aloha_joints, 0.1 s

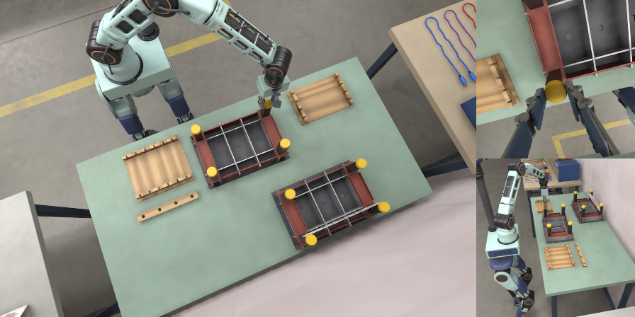R joints -61 39 -10 85 8 56 50, 352 458 1000, 0 1 -100, -2 -100 -1, 36. Torso joints 409. Base. Camera 723 160 2031, -20 10 -98, 38 92 2
[-1.071, 0.677, -0.171, 1.488, 0.133, 0.986, 0.881, 0.26, 0.409, 0.000, 0.000, 0.000]

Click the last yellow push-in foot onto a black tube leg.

[-1.069, 0.689, -0.169, 1.489, 0.136, 0.976, 0.878, 0.00, 0.408, 0.000, 0.000, 0.000]
